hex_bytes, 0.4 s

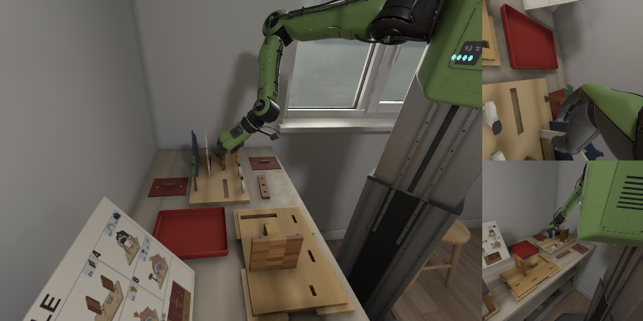R -38 376 704, -24 82 53, -83 11 -55, 32, tips 15 23 124, 24 71 126, 7 70 125, -10 41 66. Base. Camera 536, 2 50 87, 100 -4 0

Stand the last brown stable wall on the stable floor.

4F2694AC19636DEAECA98800800800800800800800800800800800800800800800
